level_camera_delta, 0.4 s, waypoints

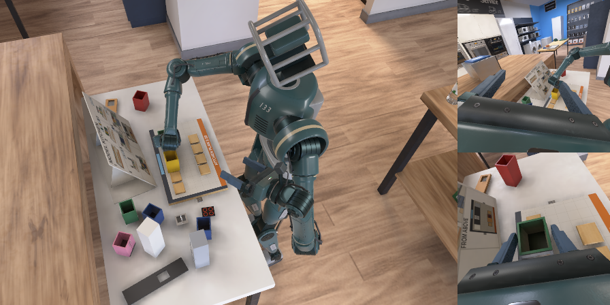R -261 1322 1081, -24 67 71, 95 0 32, 68. L 39 904 623, -80 7 59, 56 42 71, 110. Base. Camera 1411, 2 80 60, 100 -2 0

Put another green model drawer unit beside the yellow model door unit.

R505482488500500500500 L500500500 B500500500
